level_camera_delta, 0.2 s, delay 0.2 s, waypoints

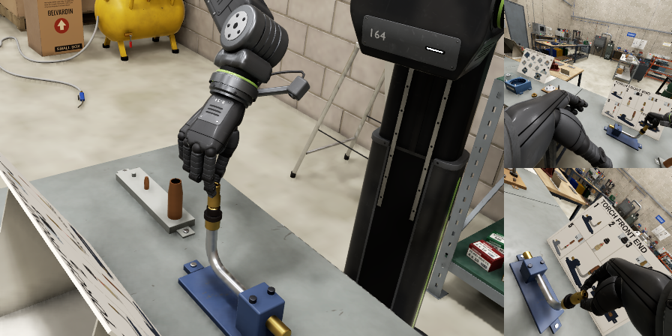R -17 394 637, 0 100 1, -52 1 -86, 1, tips 7 29 104, 17 48 105, 6 37 61, -8 34 54, -18 34 49. L 400 169 628, -75 63 18, 19 -6 98, 81, tips 13 10 103, 18 -89 104, 3 -89 105, -11 -90 102, -24 -88 86. Base. Camera 570, 4 49 87, 100 -9 0

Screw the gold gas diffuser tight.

R500499500500500501502t507497500i496503500m500500499r500500499l500500500 L500500500500500500500 B500500500
